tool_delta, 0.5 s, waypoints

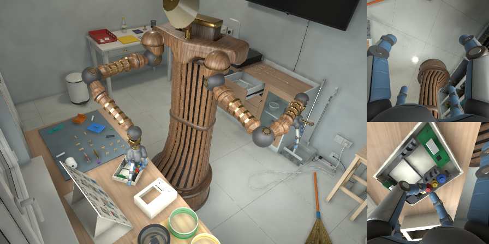R -214 1222 1077, 0 100 -1, 98 -1 -17, 18, tips 0 -19 179, 145 0 158, 0 19 179, -146 0 157. L 749 1068 1276, 0 100 0, 23 0 -97, 195, tips 0 110 179, 110 0 179, 0 -110 179, -110 0 179. Base. Camera 1279, 4 62 79, 100 -6 0

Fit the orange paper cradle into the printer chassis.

R535448462500500517525t500485500i501500500m500514500r500500500 L500500500500500500500 B500500500
